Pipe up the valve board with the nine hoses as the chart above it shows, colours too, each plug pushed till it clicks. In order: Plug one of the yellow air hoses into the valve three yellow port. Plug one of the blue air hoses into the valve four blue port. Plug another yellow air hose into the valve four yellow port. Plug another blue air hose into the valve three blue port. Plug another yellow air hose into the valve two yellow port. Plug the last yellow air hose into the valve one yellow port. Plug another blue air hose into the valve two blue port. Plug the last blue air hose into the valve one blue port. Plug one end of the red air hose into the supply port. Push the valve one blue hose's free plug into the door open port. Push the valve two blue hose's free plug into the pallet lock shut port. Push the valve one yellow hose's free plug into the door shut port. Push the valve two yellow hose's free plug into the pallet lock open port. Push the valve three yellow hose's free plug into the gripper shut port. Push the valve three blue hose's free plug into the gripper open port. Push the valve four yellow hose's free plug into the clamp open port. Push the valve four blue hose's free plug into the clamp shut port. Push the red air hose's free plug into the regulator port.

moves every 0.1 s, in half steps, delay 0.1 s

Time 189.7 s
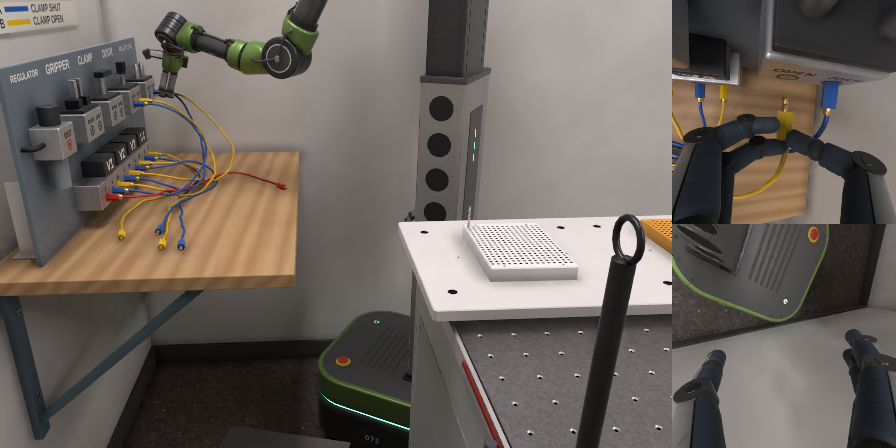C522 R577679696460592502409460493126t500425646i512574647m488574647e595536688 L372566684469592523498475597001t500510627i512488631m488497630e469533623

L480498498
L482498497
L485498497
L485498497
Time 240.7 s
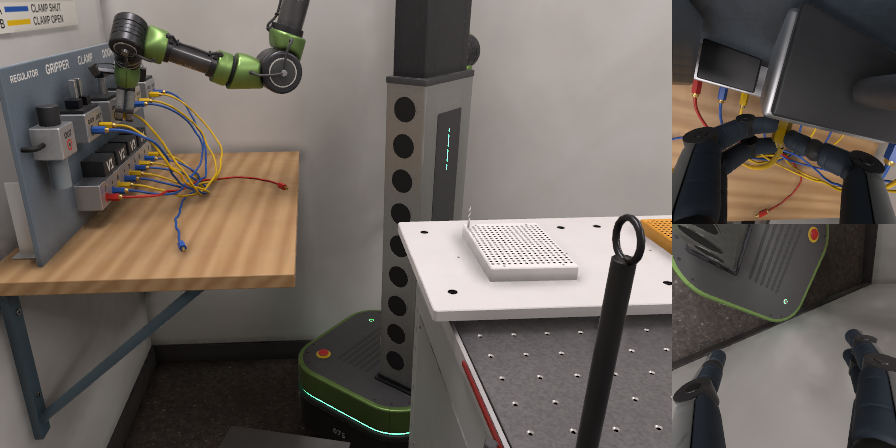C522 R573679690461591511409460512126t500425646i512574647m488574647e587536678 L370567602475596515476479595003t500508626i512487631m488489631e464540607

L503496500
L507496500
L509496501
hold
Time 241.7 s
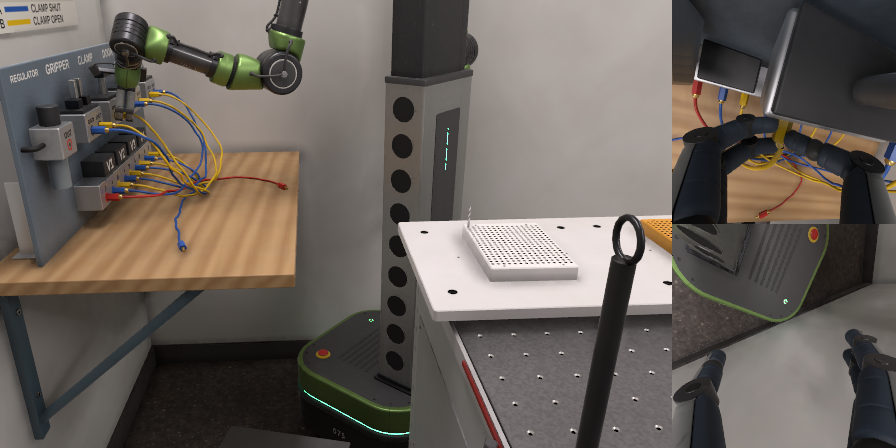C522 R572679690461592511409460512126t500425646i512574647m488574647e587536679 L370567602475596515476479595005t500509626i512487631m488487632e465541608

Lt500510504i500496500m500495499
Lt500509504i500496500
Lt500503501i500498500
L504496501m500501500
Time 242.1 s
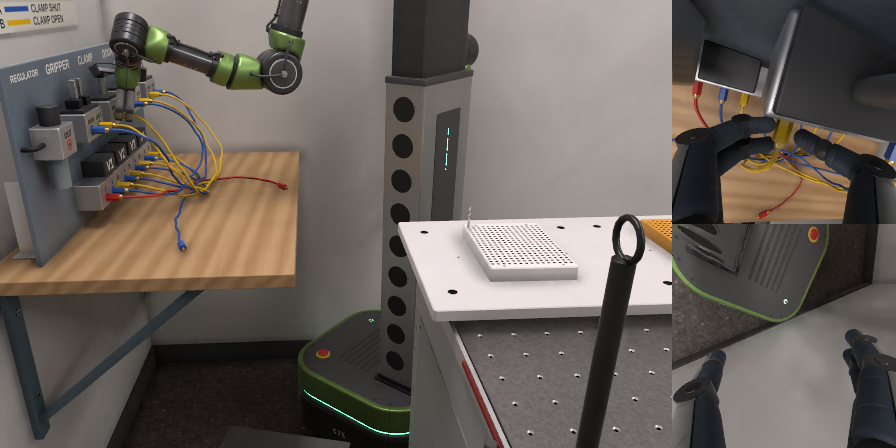C522 R572679690461592511409460512126t500425646i512574647m488574647e587536679 L370567602474595515476479595019t500520630i512483631m488483631e465541608

L512478497t500498499i500501500m500501500
L523462489500496500500t500501500i500498500m500498500
L539462473498486499500
L555474458498472496500t500502500
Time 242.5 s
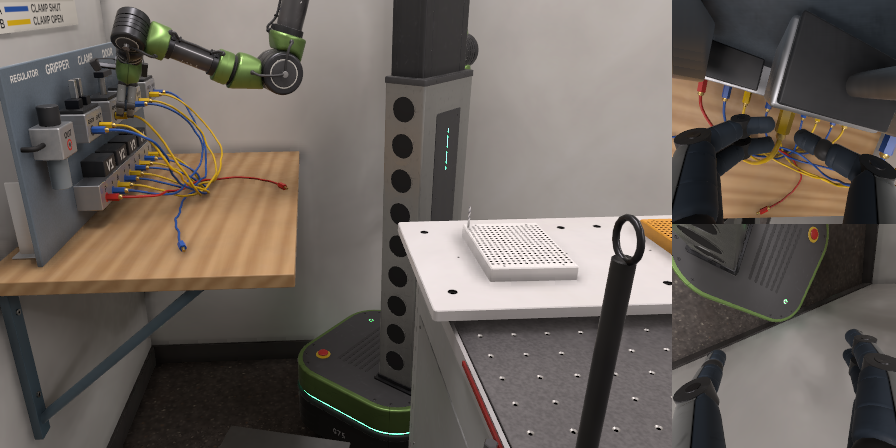C522 R572679690461592511409460512126t500425646i512574647m488574647e587536679 L373563600474596514474479594020t500519630i512482631m488482631e467541608

L567490447496462495500
L573498439496456495500
L577502437496454495500
L576504434495452494500
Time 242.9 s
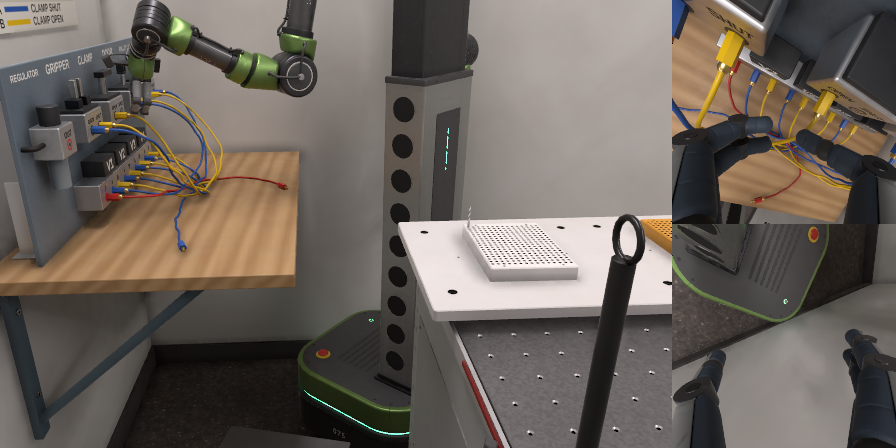C522 R572679690461592511409460512126t500425646i512574647m488574647e587536678 L384562590474596507452481586022t500520630i512481631m488481631e477543610

L576504434495452494500
L575506436495452494500
L574508435495452494500
L572510436495452494500
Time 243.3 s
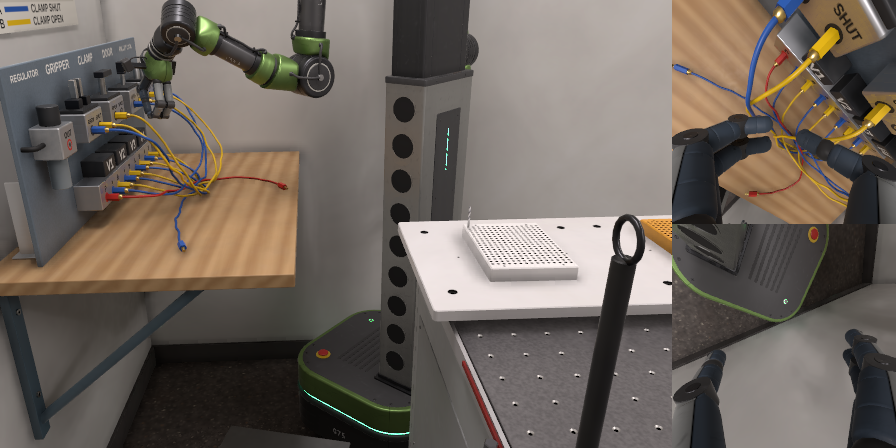C522 R572679690461592511409460512126t500425646i512574647m488574647e587536678 L396563578477597497429485569022t500521630i512481631m488481631e486544615

L566516434495452494500
L562524434495452494500
L555536433495452494500
L548548433495452494500
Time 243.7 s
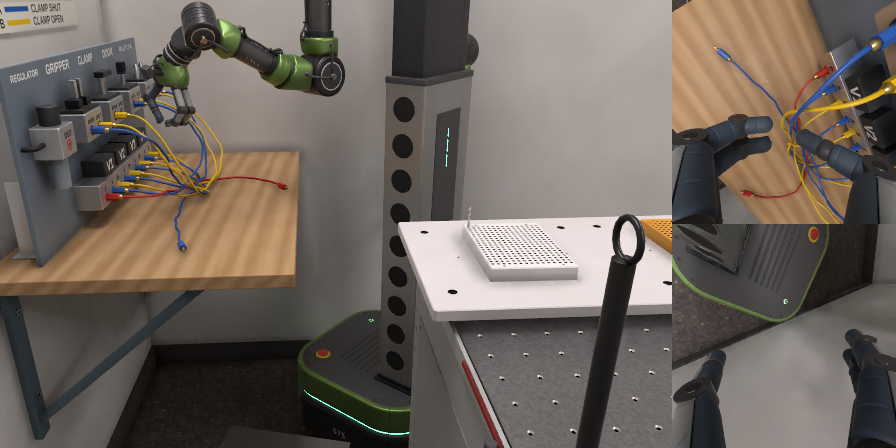C522 R572679690461592511409460512126t500425646i512574647m488574647e587536678 L407567566482598489412489547022t500521630i512481631m488481631e491544619

L539560432495452494500
L530570430495452494500
L523580430493452495500
L518586430493452495500
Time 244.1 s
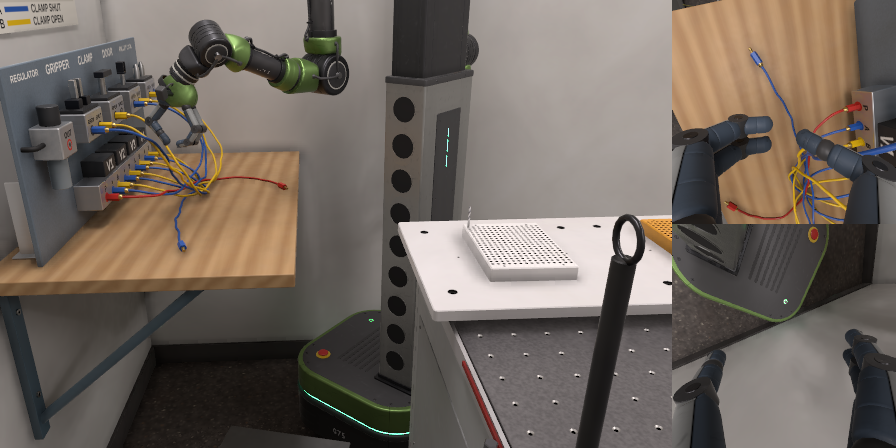C522 R572679690461592511409460512126t500425646i512574647m488574647e587536679 L413578554490598483402493520022t500521630i512481631m488481631e493544621

L517590431493452495500
L516592430495452494500
L516592430493452493500
L516592430493454493500
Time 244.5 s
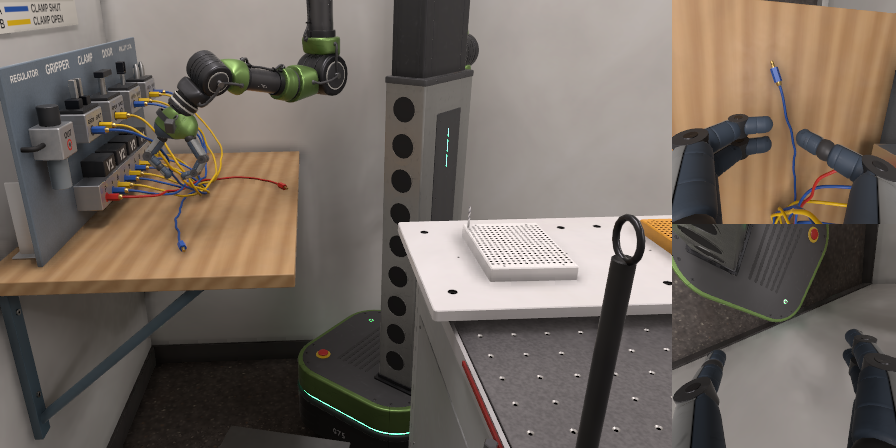C522 R572679690461592511409460512126t500425646i512574647m488574647e587536679 L416593542499598479400497492022t500521630i512481631m488481631e491544620

L516590430493454495500
L513586433493456495500
L511570444495462497500
L508552461495472497500
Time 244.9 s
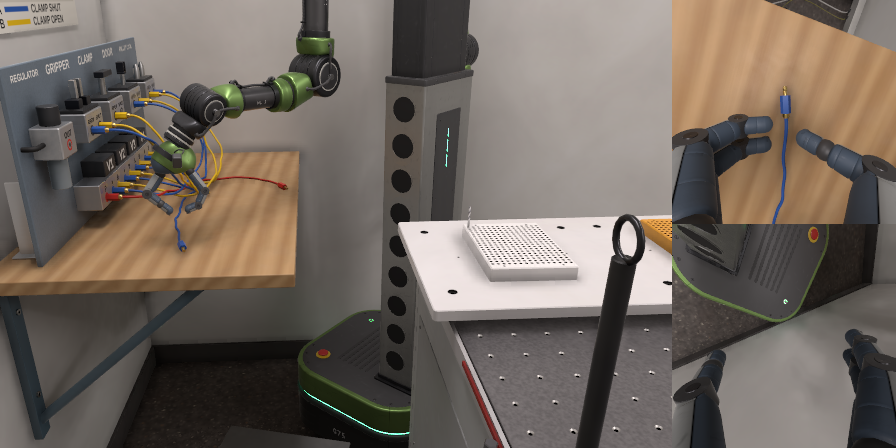C522 R572679690461592511409460512126t500425646i512574647m488574647e587536679 L418608530508597477406500467022t500521630i512481631m488481631e486544614

L503528478
hold
L501502498
hold
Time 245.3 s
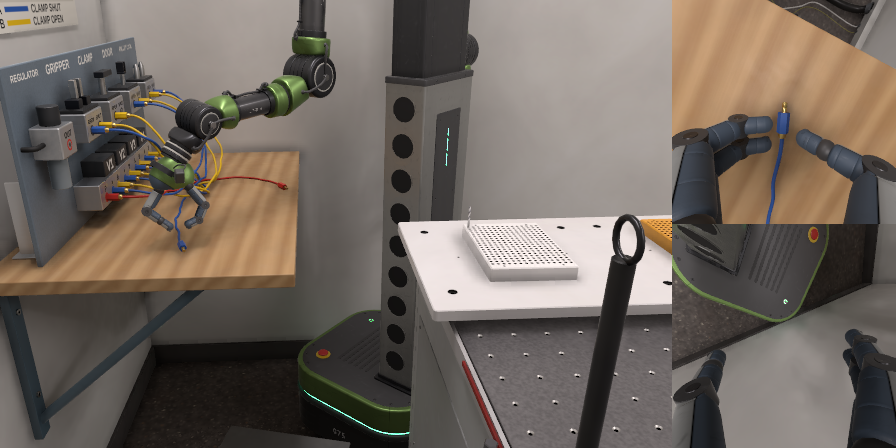C522 R572679690461592511409460512126t500425646i512574647m488574647e587536679 L419612527510597476408500461022t500521630i512481631m488481631e484544612

hold
L499522504
L499542509
L499548509
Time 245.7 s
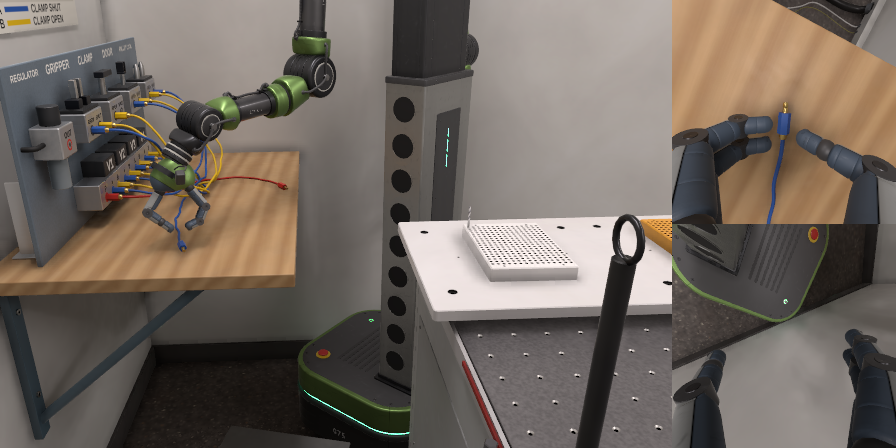C522 R572679690461592511409460512126t500425646i512574647m488574647e587536679 L419615528510597476408500461022t500521630i512481631m488481631e484544612

L500542507
L500532503
L500528503
hold
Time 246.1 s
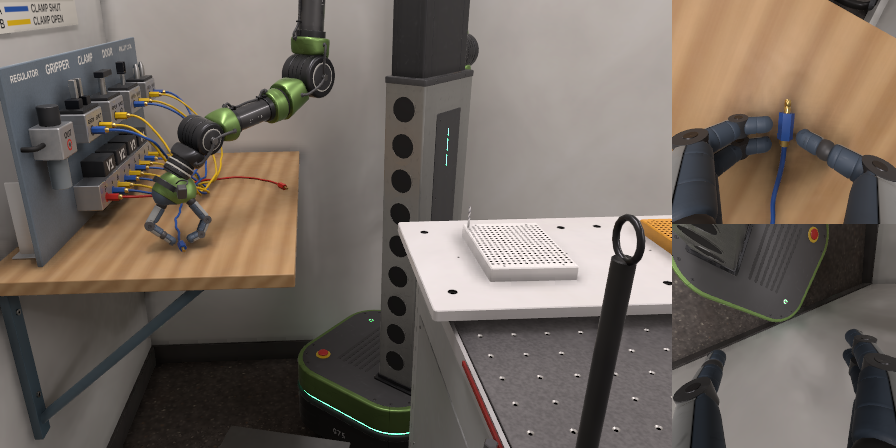C522 R572679690461592511409460512126t500425646i512574647m488574647e587536679 L419621528510597476408500461022t500521630i512481631m488481631e484544611

hold
L500504500
Lt500496500i500504500m500504501
Lt500495500i500505500m500504501
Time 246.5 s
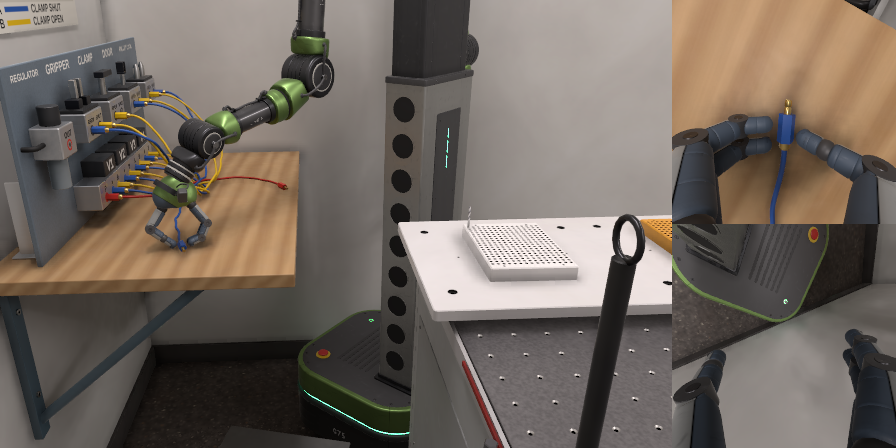C522 R572679690461592511409460512126t500425646i512574647m488574647e587536679 L419622529510597476408500461021t500520630i512481631m488482630e483544611

Lt500495500i500505500m500504501
Lt500495500i500505500m500504501
L502502501t500495500i500505500m500504501
Lt500495500i500505500m500504501
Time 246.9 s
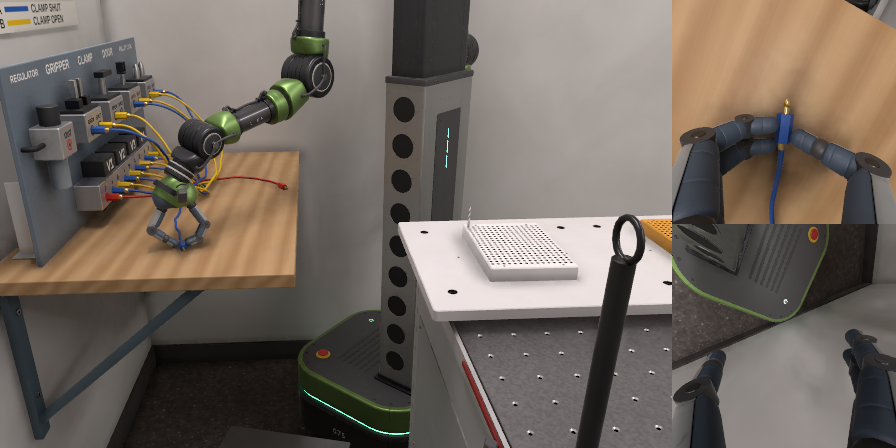C522 R572679690461592511409460512126t500425646i512574647m488574647e587536679 L418622528510597476408500461010t500514630i512487631m488487630e483544611

Lt500497498i500503499m500501500
Lt500495497i500504498m500502499
L502502501i500505497m500503499
L502496501t500494497
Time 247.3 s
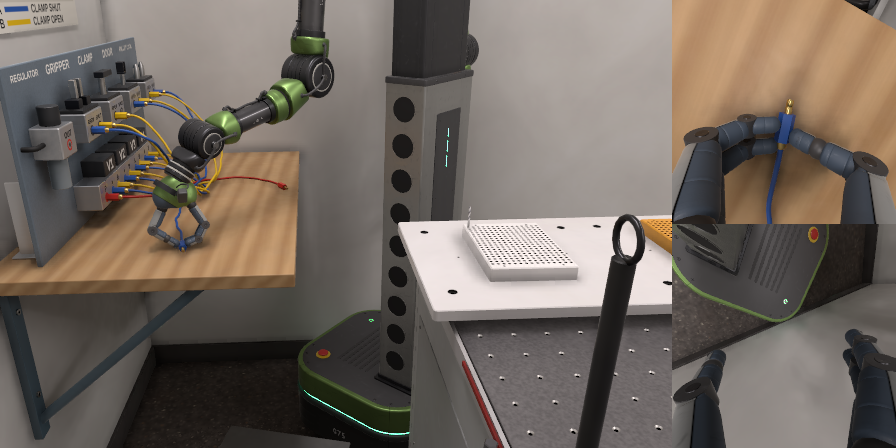C522 R572679690461592511409460512126t500425646i512574647m488574647e587536679 L419622528510597476408500461008t500513629i512488631m488487630e483544611

L500488503
L500472500t500493496i500506497m500504498
L500456500m500505498
L502450501t500493496
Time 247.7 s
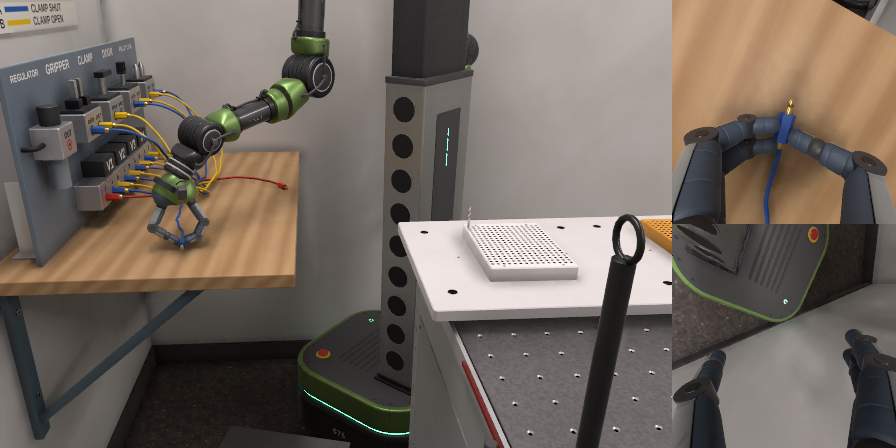C522 R572679690461592511409460512126t500425646i512574647m488574647e587536678 L418619528510597476408500461007t500512629i512488631m488488630e484544612

L500454503i500507496
L500468503t500493496m500505497
hold
Lt500492496i500508496m500506497
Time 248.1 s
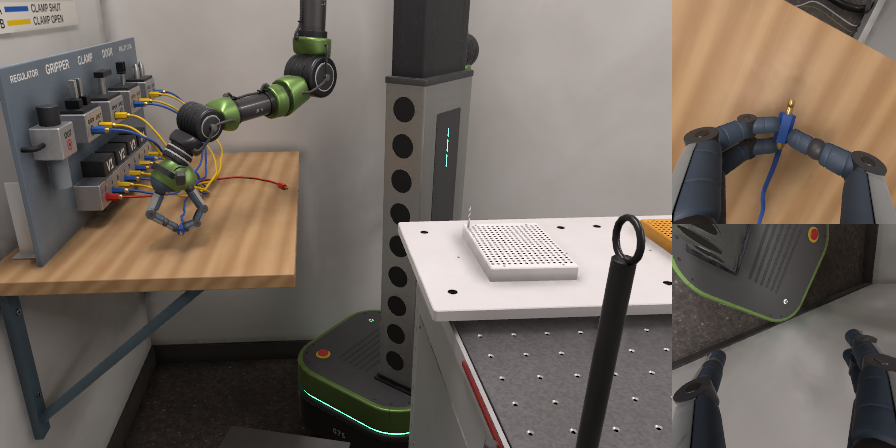C522 R572679690461592511409460512126t500425646i512574647m488574647e587536678 L419613529510597476408500461006t500511628i512488631m488488630e485544613

hold
Lt500491495i500509495m500507497
hold
L500484507498504499500t500490494i500510494m500508496
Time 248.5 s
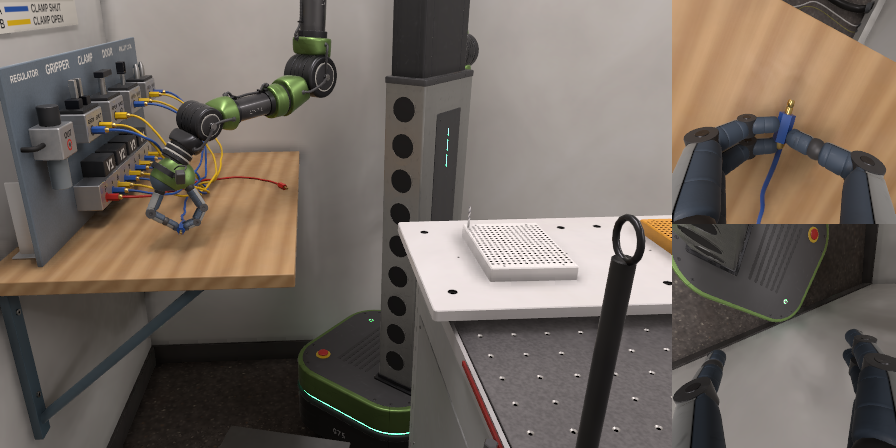C522 R572679690461592511409460512126t500425646i512574647m488574647e587536678 L419613529510597476408500461005t500510628i512488632m488488630e485544613

L495458521498514496500
L490428537495526494500
L487402552494536491500t500489493i500512493m500509495
L486388561493542490500
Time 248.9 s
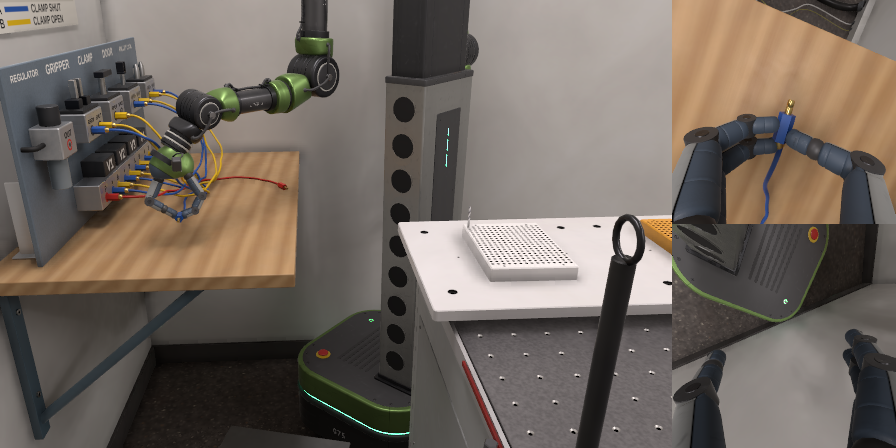C522 R572679690461592511409460512126t500425646i512574647m488574647e587536678 L417603533510596472404502472005t500510628i512488632m488488630e488544616

L486380564494546488500m500510495
L486378564494546488500t500488493i500513493
L486378564494548488500t500488492i500513492m500510494
L484384564494546488500i500514492m500511494
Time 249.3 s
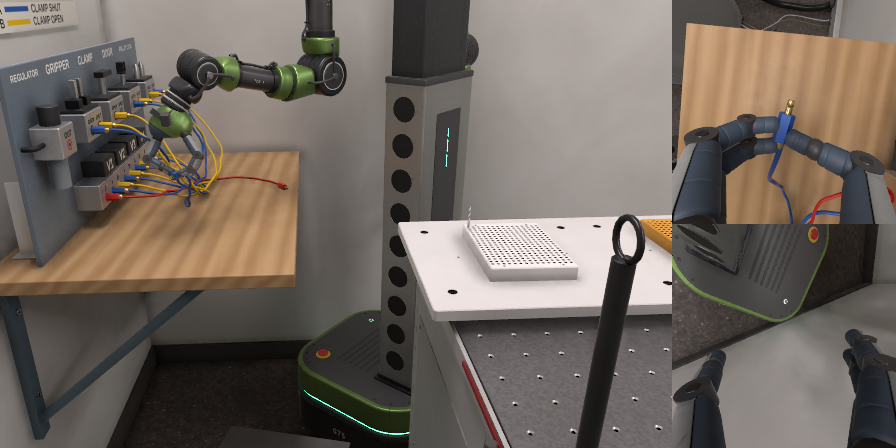C522 R572679690461592511409460512126t500425646i512574647m488574647e587536678 L415582544507594466400507499004t500509627i512487632m488489630e492544620

L482394566495546487500t500488492
L480410569495546487500t500487492i500515491m500512493
L477426574495546487500
L474444577494546488500
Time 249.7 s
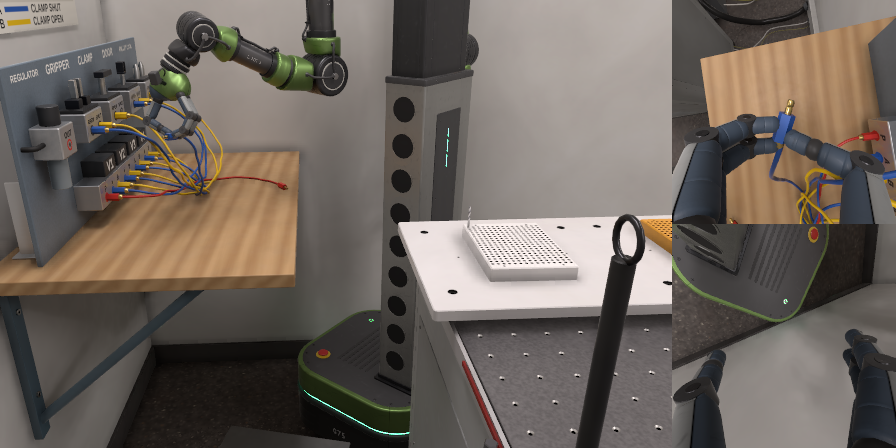C522 R572679690461592511409460512126t500425646i512574647m488574647e587536678 L412566555504592460404515525003t500509627i512487632m488489630e492544619

L472458581494546488500t500486490i500516490m500513492
L471472582494546488500
L470484584494546488500
L468490586494546488500
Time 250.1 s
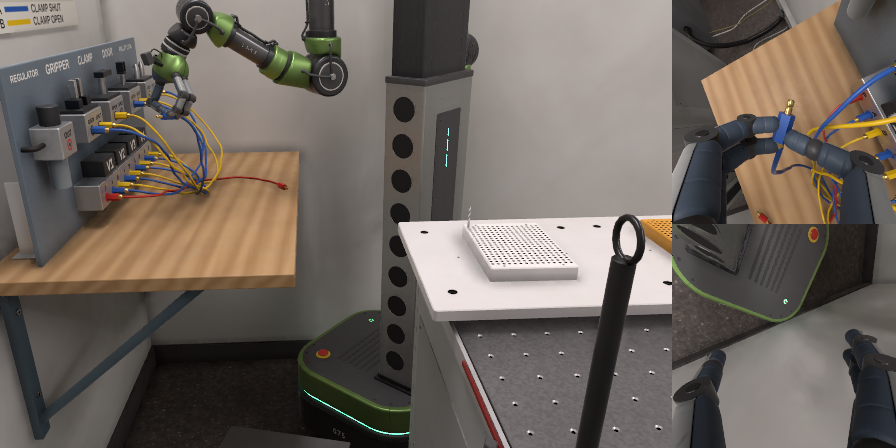C522 R572679690461592511409460512126t500425646i512574647m488574647e587536678 L407560569499589455416523549003t500509627i512487632m488489630e492544619

L467494587494546488500t500485489i500517489m500514491
L467494587494546488500
L467496587494546488500
L467496584494548488500
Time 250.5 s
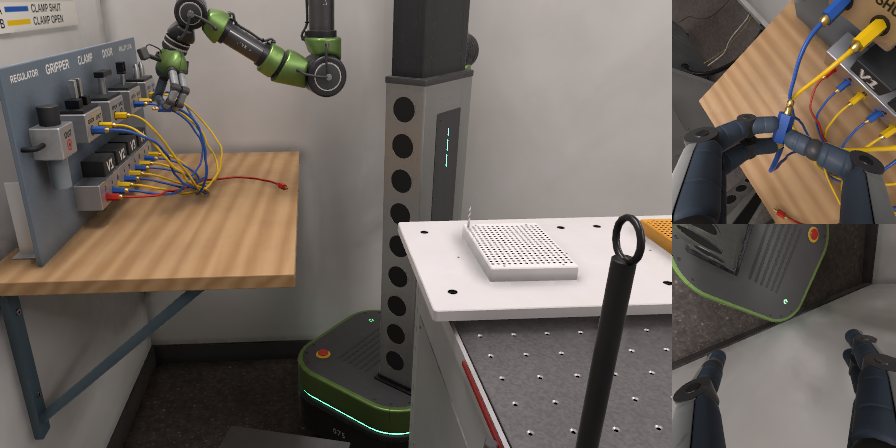C522 R572679690461592511409460512126t500425646i512574647m488574647e587536678 L402559584493588452434531568003t500509626i512487632m488489630e492544618

L467496584494548488500t500484489i500518489
L466498586495546487500t500485489
L463502589495546487500t500488492i500515491m500512493
L454516592495542489500t500489493i500514492m500511494
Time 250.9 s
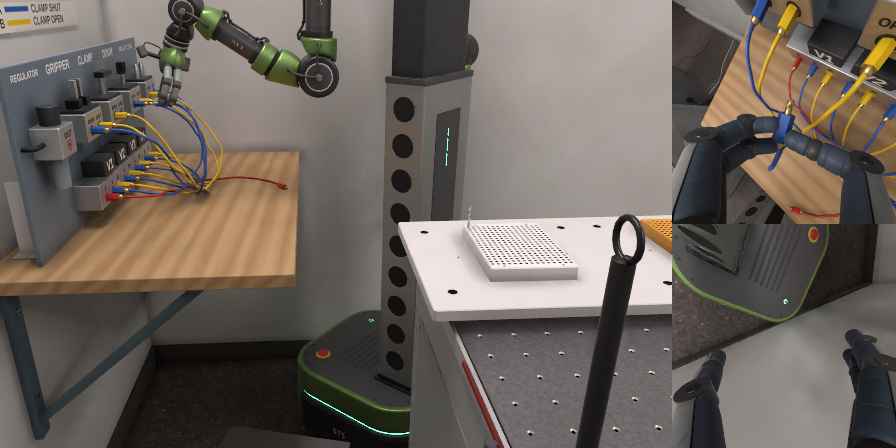C522 R572679690461592511409460512126t500425646i512574647m488574647e587536678 L396559598486586451457539582003t500509626i512487632m488489630e487544617

L444536593497538490500t500487491i500516490m500512492
L438546581497530493500t500488492i500515491m500512493
L439540557498520496500t500486490i500517490m500513492
L451526534t500484489i500518489m500515491
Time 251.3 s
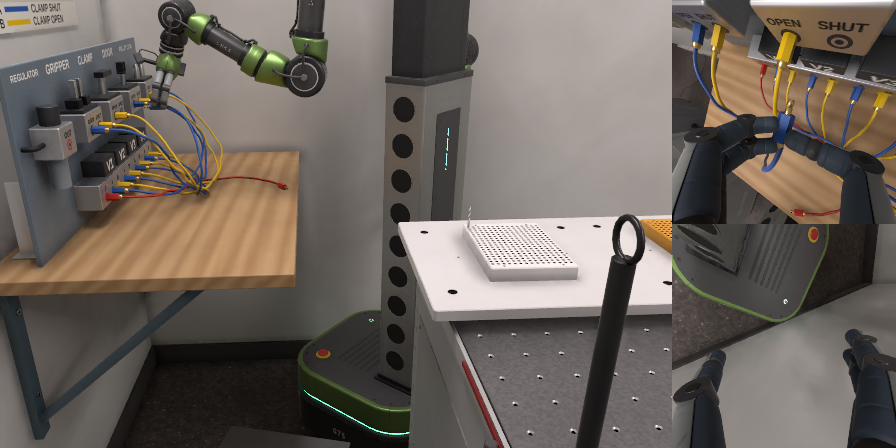C522 R572679690461592511409460512126t500425646i512574647m488574647e587536678 L386565612481586452475543587003t500509626i512487632m488489630e480544618

L472512515t500483488i500519488m500515490
Lt500485489i500518489m500514491
Lt500488492i500515491m500511493
Lt500489493i500514492
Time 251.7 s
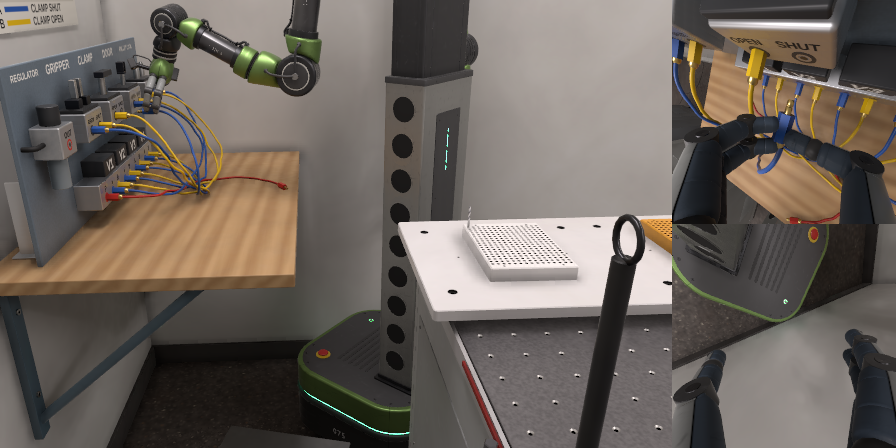C522 R572679690461592511409460512126t500425646i512574647m488574647e587536679 L382567614480586453476543587003t500509626i512487632m488489630e478543618

hold
L497500500
L480500498501500498500
L461500497
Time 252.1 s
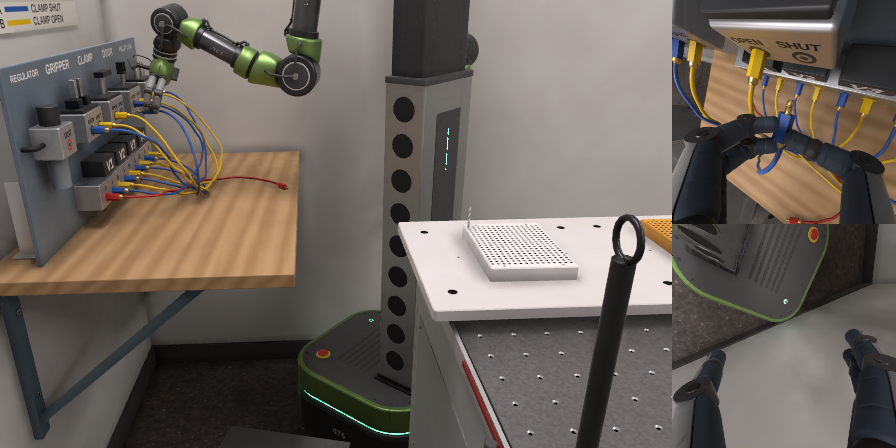C522 R572679690461592511409460512126t500425646i512574647m488574647e587536678 L382567614480586453476542587003t500509627i512487632m488489630e477543618

L453500496501498498500
L457500499
L467500498
L474498499
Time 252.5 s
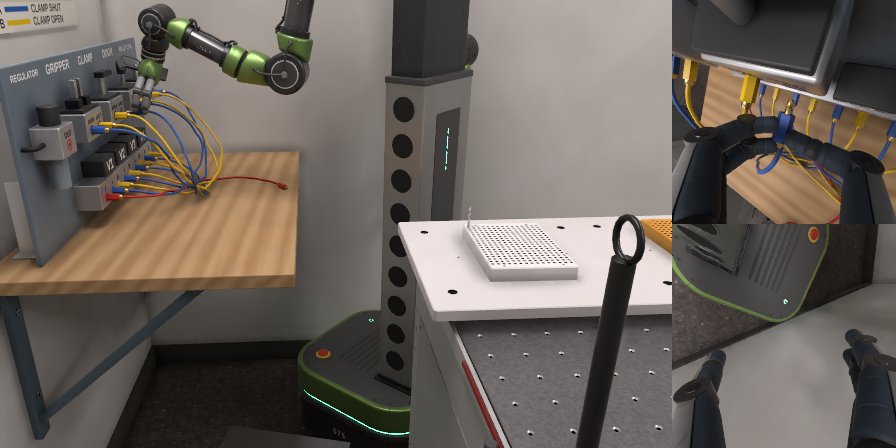C522 R572679690461592511409460512126t500425646i512574647m488574647e587536679 L374567614481586453476542587003t500509627i512487632m488489630e469542619

L481498499
L483498500
L484498498
L481498499t500487491i500516490m500512492
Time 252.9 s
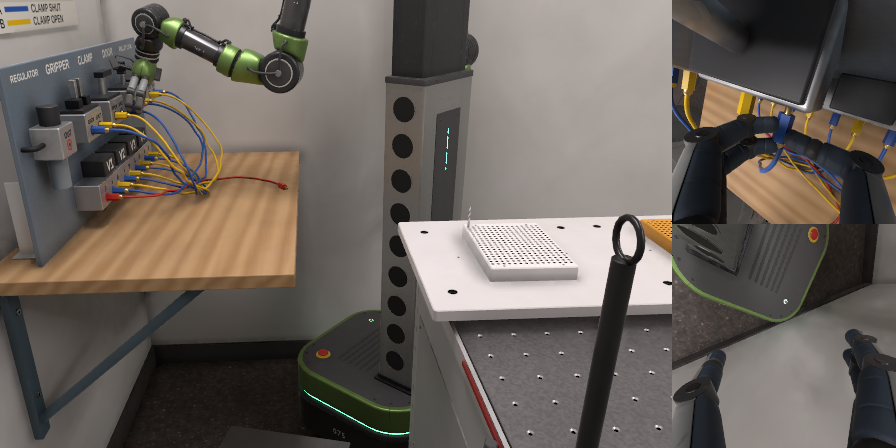C522 R572679690461592511409460512126t500425646i512574647m488574647e587536679 L371567614481586453476542587003t500509626i512487632m488489631e466541619

L480498498t500485489i500517489m500514491
L481500499t500483488i500519488m500515490
L478498499
L477498498
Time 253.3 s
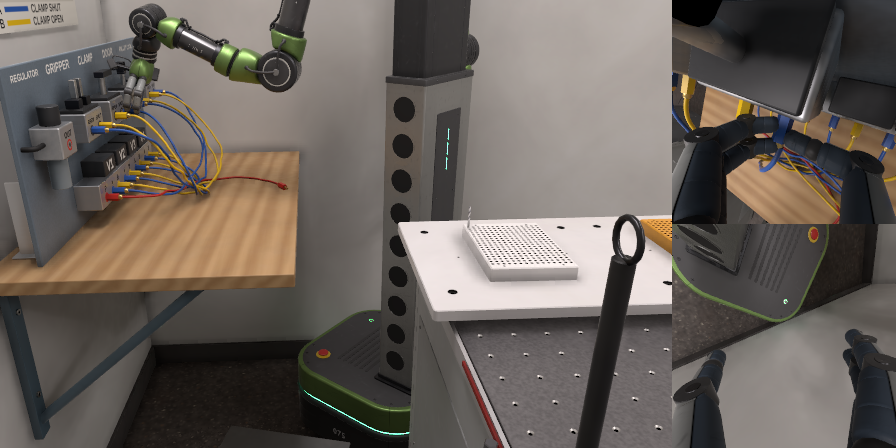C522 R572679690461592511409460512126t500425646i512574647m488574647e587536679 L370567614482586453476542587003t500508626i512487632m488489631e465541619

L474498499
L474500499
hold
L480498498
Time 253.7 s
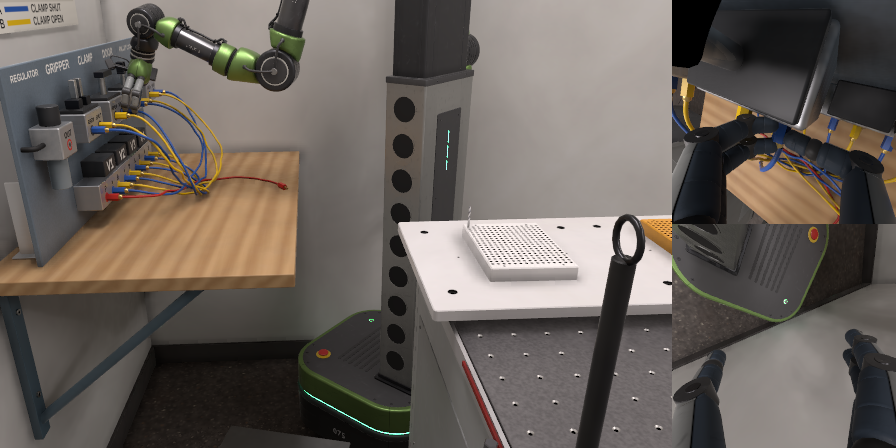C522 R573679690461591511409460512126t500425646i512574647m488574647e587536679 L369567614482586453476542587003t500508626i512487632m488489631e464541619

L487498498
L496498499
L502500501
L507500500
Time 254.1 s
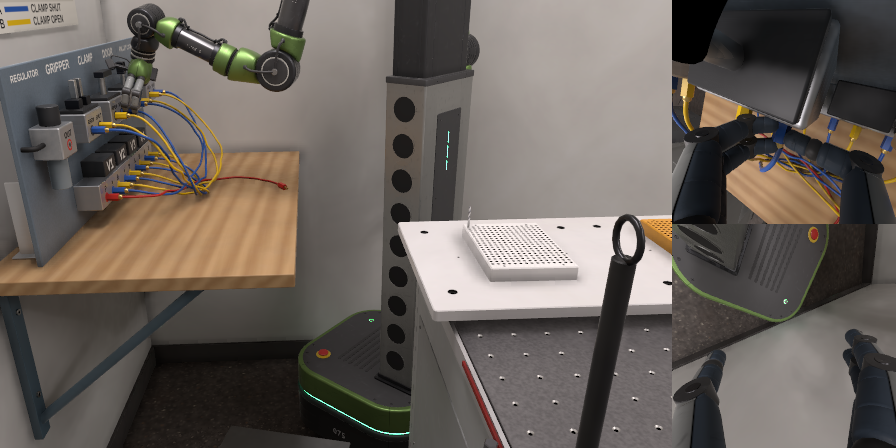C522 R572679690461592511409460512126t500425646i512574647m488574647e587536678 L369567614481586453476542587003t500508626i512487632m488489630e464541619

L509500501
hold
Lt500485489i500518489m500514491
Lt500484488i500519488m500516490
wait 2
L504498501498500499500t500485489i500518489m500514491
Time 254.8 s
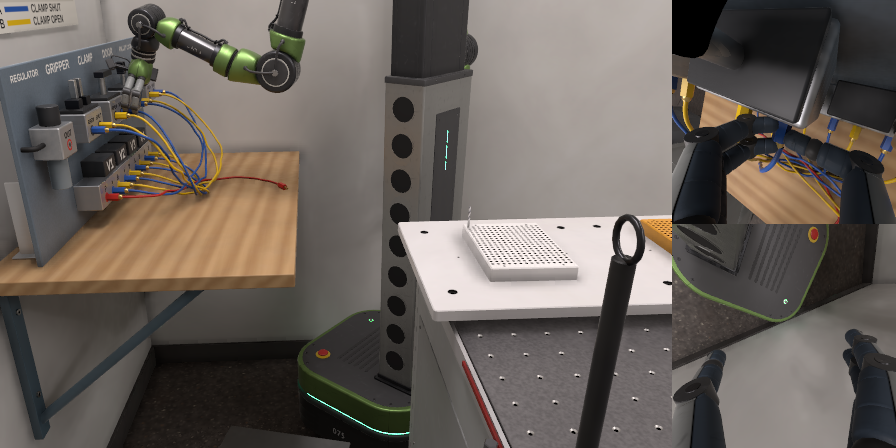C522 R572679690461592511409460512126t500425646i512574647m488574647e587536679 L369567614481586453476542587003t500508626i512487632m488489631e465541619

L502500501t500494496i500510494m500507495
Lt500505502i500500498m500498499
Lt500509503i500496499m500494500
L502500501t500510503i500496499
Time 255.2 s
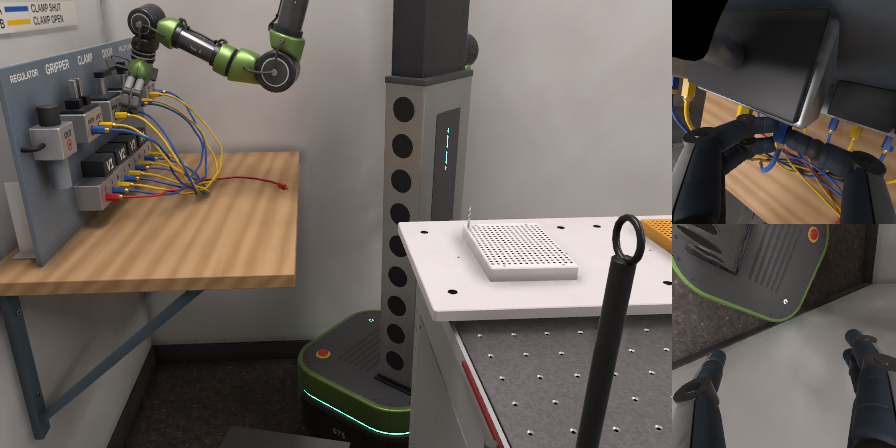C522 R572679690461592511409460512126t500425646i512574647m488574647e587536679 L369567614481586453476543587009t500512627i512486631m488485631e465541619

Lt500509503i500496499m500497499
L500498500t500503501i500498500
L502494501t500499500i500499500m500500499
L507480510i500501500m500501500
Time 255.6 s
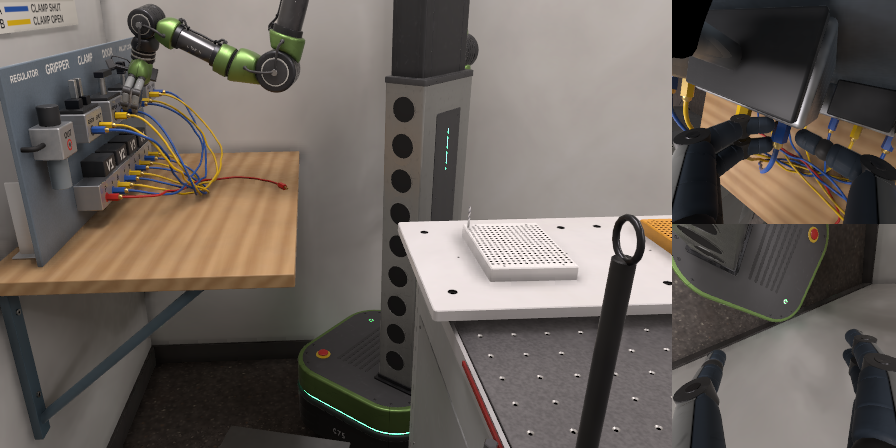C522 R572679690461592511409460512126t500425646i512574647m488574647e587536678 L369567614481586453476543587019t500519630i512483630m488483630e465541619

L514462518t500501500i500498500m500498500
L531448522497504500500
L548448522496512499500t500502500
L573480528485534497500
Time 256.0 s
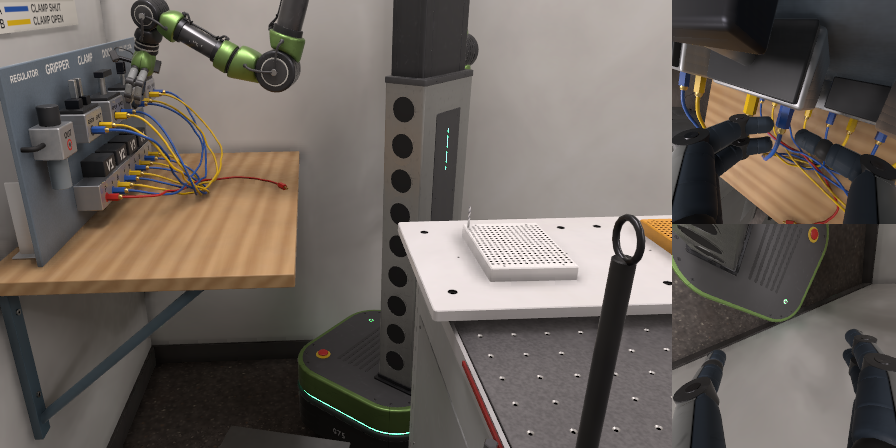C522 R572679690461592511409460512126t500425646i512574647m488574647e587536678 L373560617480585452478544587021t500520630i512481630m488481630e466541620

L596518534476556493500
L613546534469570488500
L620556532467576484500
L622558525468576482500
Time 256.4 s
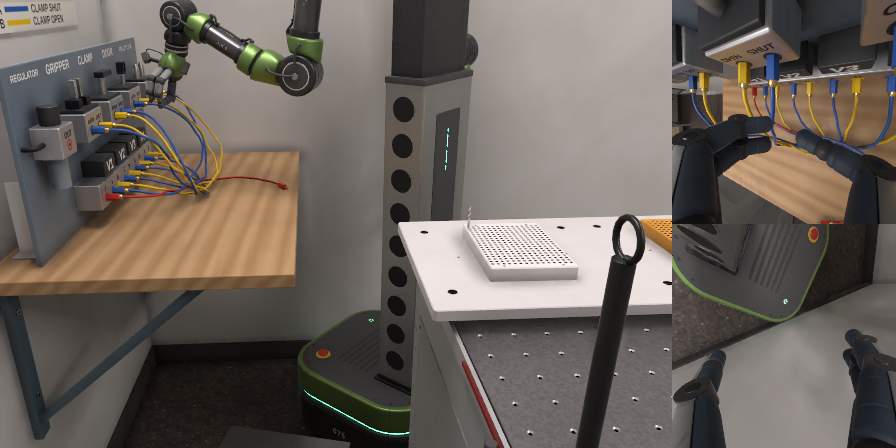C522 R572679690461592511409460512126t500425646i512574647m488574647e587536678 L390565622466579449512558581022t500520630i512481630m488481630e484544618

L624560519471576479500
L624560512473574476500
L623560507473572473500
L622560501474574471500
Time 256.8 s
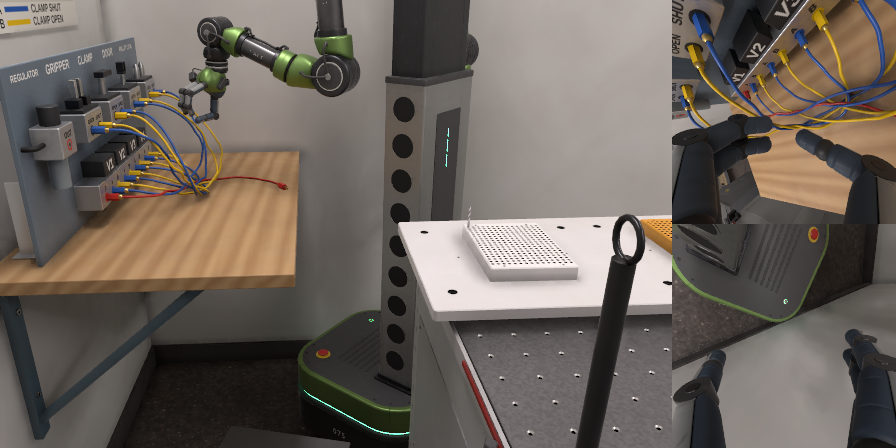C522 R572679690461592511409460512126t500425646i512574647m488574647e587536678 L411575625454575453551566556022t500520630i512481630m488481630e505542610

L620560497473578469500
L617560495473584466500
L610560497474590464500
L596556500474596464500
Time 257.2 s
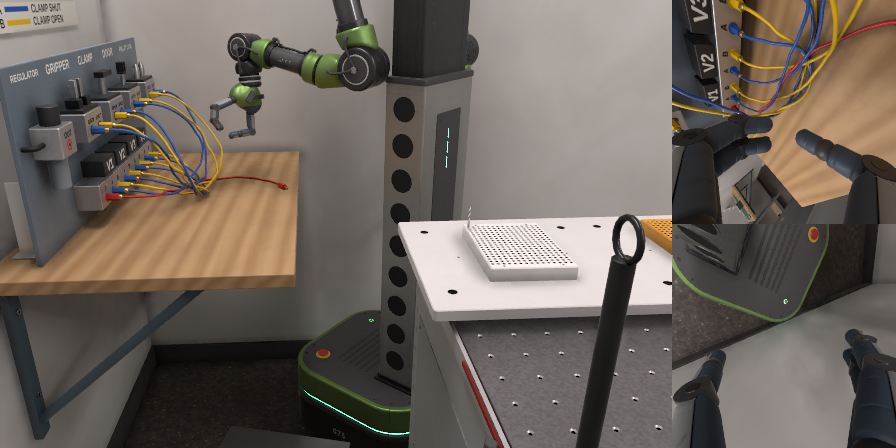C522 R572679690461592511409460512126t500425646i512574647m488574647e587536678 L431585624447578465579559513022t500520630i512481630m488481630e520537599

L583552505477598464500
L567548509478598465500
L557544516480598466500
L547540521480600466500
